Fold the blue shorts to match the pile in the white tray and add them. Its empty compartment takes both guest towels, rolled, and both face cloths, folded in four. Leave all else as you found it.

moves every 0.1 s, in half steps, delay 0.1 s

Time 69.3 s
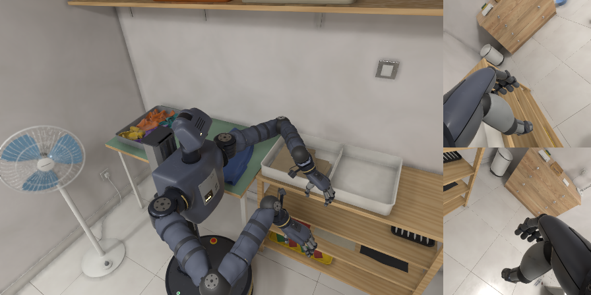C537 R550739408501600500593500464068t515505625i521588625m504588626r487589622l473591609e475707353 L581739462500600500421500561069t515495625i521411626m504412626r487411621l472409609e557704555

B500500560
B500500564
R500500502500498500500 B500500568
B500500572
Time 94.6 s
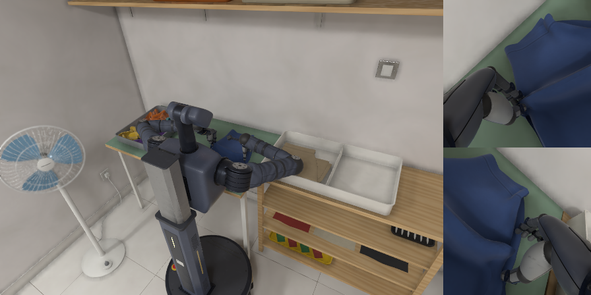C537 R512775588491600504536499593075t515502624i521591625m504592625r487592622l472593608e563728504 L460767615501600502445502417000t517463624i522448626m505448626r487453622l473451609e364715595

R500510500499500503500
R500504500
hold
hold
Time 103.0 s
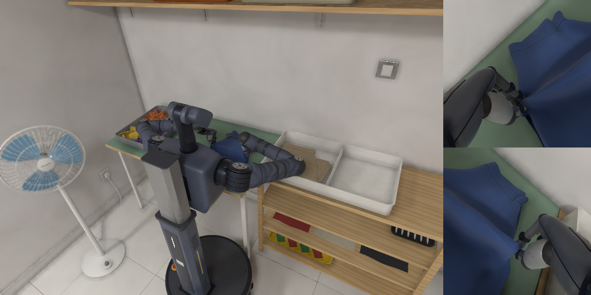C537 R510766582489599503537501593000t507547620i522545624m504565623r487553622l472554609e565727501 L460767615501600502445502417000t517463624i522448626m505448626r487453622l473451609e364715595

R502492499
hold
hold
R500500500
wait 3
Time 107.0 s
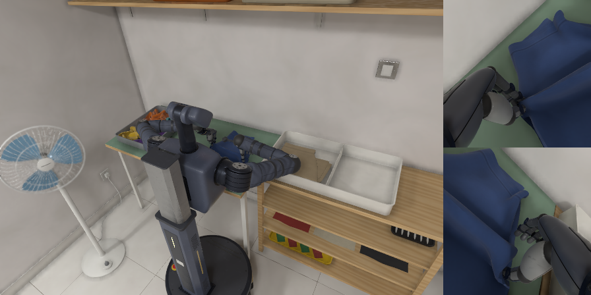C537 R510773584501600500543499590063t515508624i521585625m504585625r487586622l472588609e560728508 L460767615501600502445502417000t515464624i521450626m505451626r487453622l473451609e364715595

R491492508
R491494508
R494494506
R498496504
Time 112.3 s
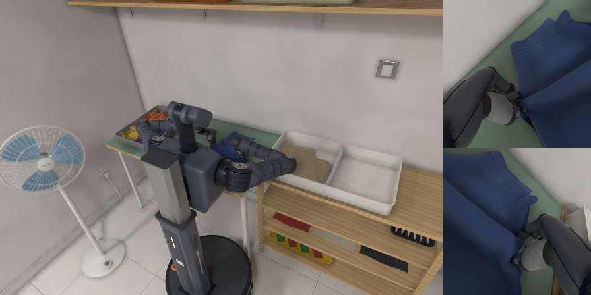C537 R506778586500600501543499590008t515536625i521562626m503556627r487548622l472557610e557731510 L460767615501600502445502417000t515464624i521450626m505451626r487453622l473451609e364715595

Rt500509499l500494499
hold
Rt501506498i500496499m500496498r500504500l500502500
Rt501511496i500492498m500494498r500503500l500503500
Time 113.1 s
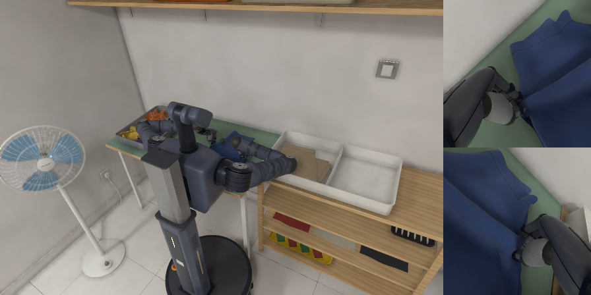C537 R506778586500600501543499590000t514546623i522562626m504552625r487550622l472553609e557731510 L460767615501600502445502417000t515464624i521450626m505451626r487453622l473451609e364715595

hold
hold
R500500500
hold
R500502500
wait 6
R500504500
hold
hold
R500496500 L500498500
R500488500 L500494500
R502478499 L501488502
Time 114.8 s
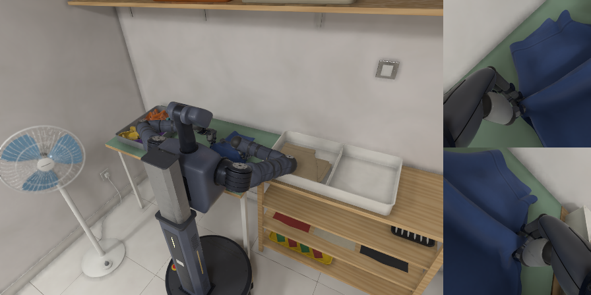C537 R506777586500600501543499590000t514547623i522562626m504551624r487550622l472553609e557731510 L460767615501600502445502417000t515464624i521450626m505451626r487453622l473451609e364715595

R502470499502502499500 L499486503
R502468499 L499484503
R500468500500500500500 L501484502
R500468500 L501484502498500501500
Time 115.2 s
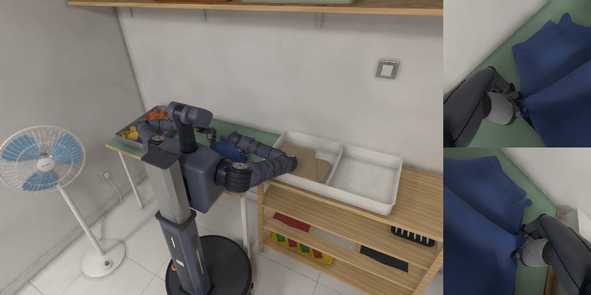C537 R507772586501600502544498590000t515547623i522562626m504551624r487550622l472553609e558729511 L460764616501600502445502417000t515464624i521450626m505451626r487453622l473451609e364714595

R500468500 L500484500
R502468499 L500482500
R502468499 L500482500
R502468499e503478505 L501480502
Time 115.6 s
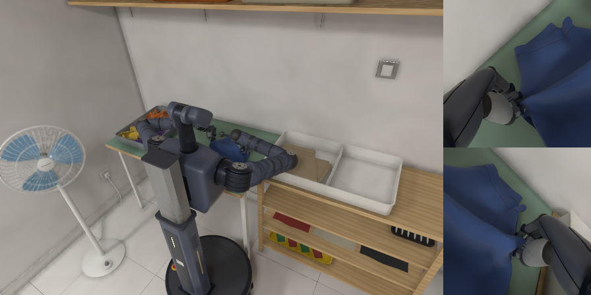C537 R507765586501600501543499590000t515547623i522562626m504551624r487550622l472553609e558726512 L460761616501600501445501417000t515464624i521450626m505451626r487453622l473451609e364713595

R500470500 L501480502
R500468500 L500480500
R499470498 L500482500
R500476500 L500484500
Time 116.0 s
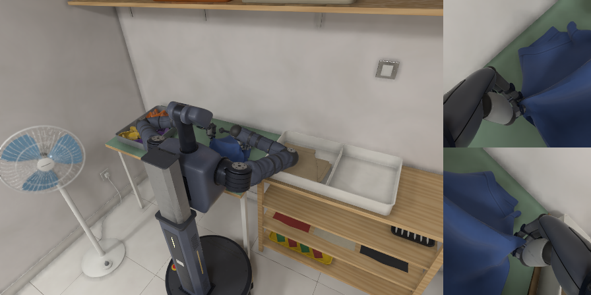C537 R507759586501600501544499590000t515547623i522562626m504551624r487550622l472553609e559722513 L460757616501600501445501417000t515464624i521450626m505452626r487453622l473451609e364712595

R500484500 L500488500
R500490500
hold
hold
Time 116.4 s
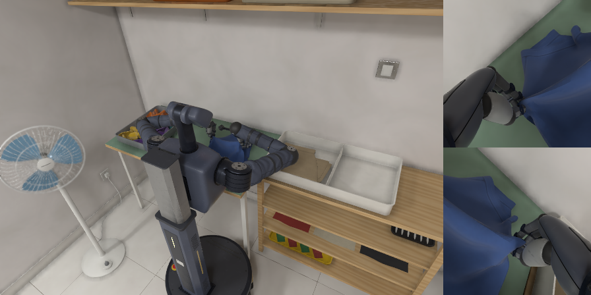C537 R507755586501600501543499590000t515547623i522562626m504551624r487550622l472553609e559720513 L460755616501600501445501417000t515464624i521450626m505452625r487453622l473451609e365711596

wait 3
R495504503502500503500 L497504499
R490508506504498510500 L497512499
R485512510505496516500 L496518500
R484516512507494519500 L497522502502502499500
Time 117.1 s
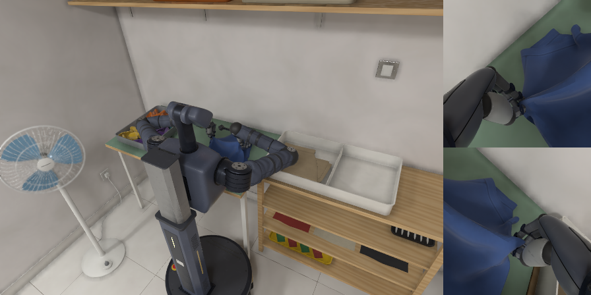C537 R505756587496600503543499590000t515547623i522562626m504551624r487550622l472553609e559723512 L460756616501600501445501417000t515464624i521450626m505452625r487453622l473451609e364712595

R484518512508494521500 L497524502
R483520511508494521500 L496522500
R485522510507494519500 L497518502
R488522507506496517500 L497518502
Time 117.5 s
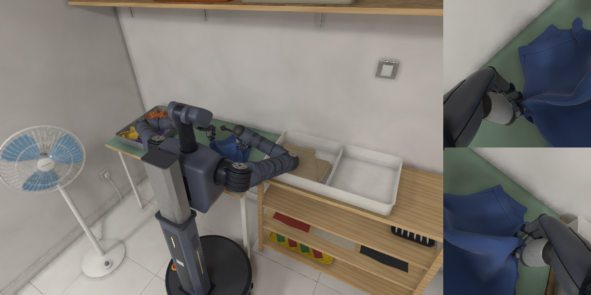C537 R501760590481598508538500592000t515547623i522562626m504551624r487550622l472553609e560729508 L459761617501600502444502417000t515464624i521450626m505452625r487453622l473451609e363713594

R490524506505498511500 L497518502
R488526507e496510500 L497516502
R488526507 L497514502
R490526506 L497514502
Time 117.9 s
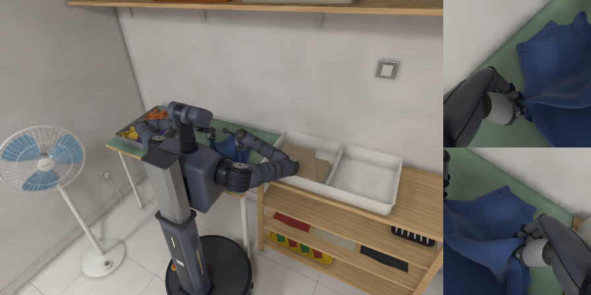C537 R499765591474596510537500593000t515547623i522562626m504551624r487550622l472553609e559732507 L458765617501600502444502417000t515464624i521450626m505452625r487453622l473451609e362714594

R493530504 L498512501
R495530503 L498510501
R497526502 L498508501
R498518501
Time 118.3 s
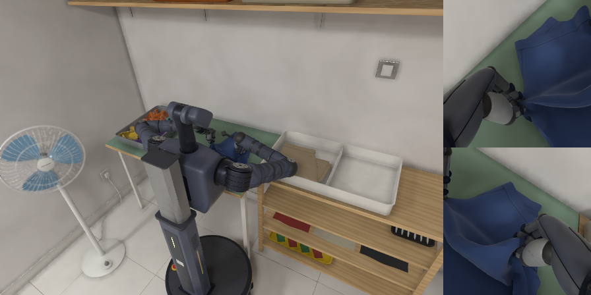C537 R497771593474596510537500593000t515547623i522562626m504551624r487550622l472553609e557735507 L458767618501600502444502417000t515464624i521450626m505452625r487453622l473451609e362715594

R498508501
L499500498
hold
L500500500
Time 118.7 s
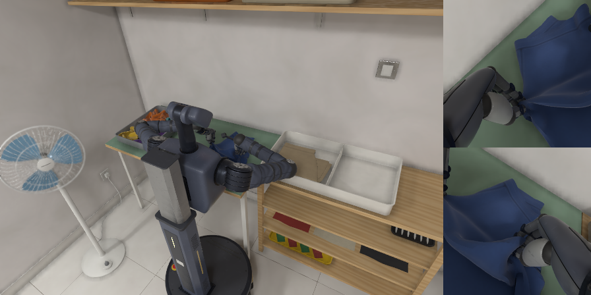C537 R497773593475596510537500593000t515547623i522562626m504551624r487550622l472553609e557736507 L458768618501600502444502417000t515464624i521450626m505452625r487453622l473451609e362716593

Rt502511495r500501500
R499498498t501502498i499496498m500505500r500507501l499506501
R501496497t500483501i499507499m500512501r500518501l499515502
R502496499t500471502i499515500m499524502r500521500l500523501
Rt500470502i500517500m500518501r500520499
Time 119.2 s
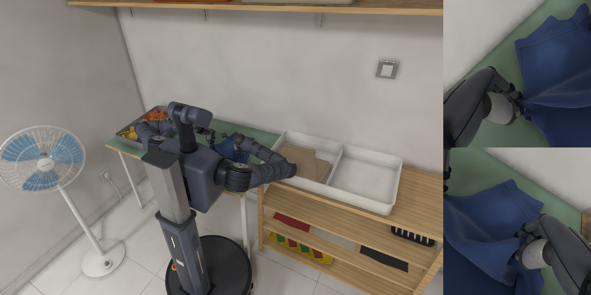C537 R497773593475596510537500593018t515533624i521568625m504563625r487566623l471567611e557736507 L458768618501600502444502417000t515464624i521450626m505452625r487453622l473451609e362716593

Rt500482500i500510500m500515500l501509499
R500500500500498500500l501506499
Rt500499500
hold
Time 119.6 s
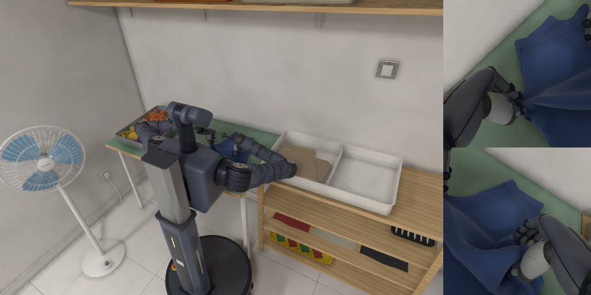C537 R497773593475596510536500593047t515516624i521578625m504577625r487578622l472578610e557736507 L458768618501600502444502417000t515464624i521450626m505452625r487453622l473451609e362716593

hold
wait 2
R502494496t500492500i500508500m500508500r501508500l500508500
R507490493t500487500i500513500m500513500r501513500l501510499
R514488491r500512500
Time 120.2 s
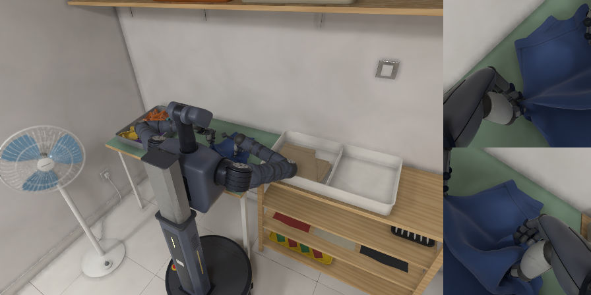C537 R497772592474596510536500593061t515510625i521585625m504585625r488585622l472587609e558735506 L458768618501600502444502417000t515464624i521450626m505452625r487453622l473451609e362716593

R518486491500502500500
R517486489l500502500
R517486489
R520490490499500498500l500501500
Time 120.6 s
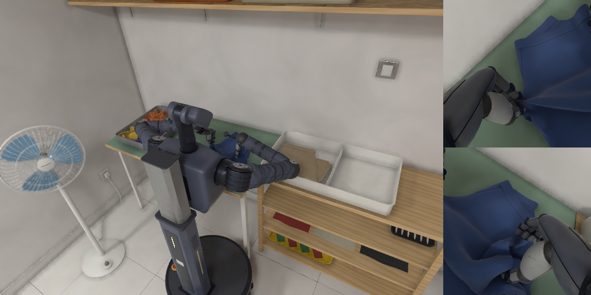C537 R501769590475596510537500593073t515503625i521591625m504591625r487591622l473591608e561734504 L458768618501600502444502417000t515464624i521450626m505452625r487453622l473451609e362716593

R519492488497502495500l499502500
R519492488494502487500
R517494489493502481500l500501500
R517496489494504480500
